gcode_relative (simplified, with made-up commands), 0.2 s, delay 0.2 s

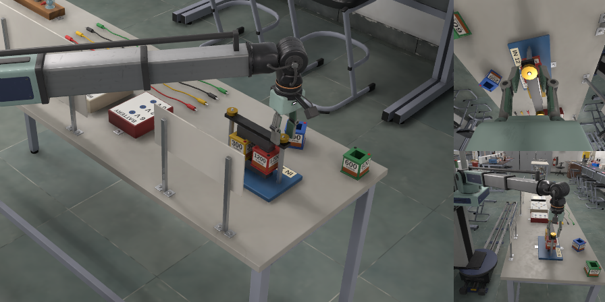R 717 -581 167, 0 1 -100, -99 17 0, 38. Base. Camera -550 -1511 1260, 60 53 -59, 68 -73 4

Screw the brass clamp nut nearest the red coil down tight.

G91 G1 X0.0 Y0.0 Z0.0 A-0.2 B-0.1 C2.6 S0.0
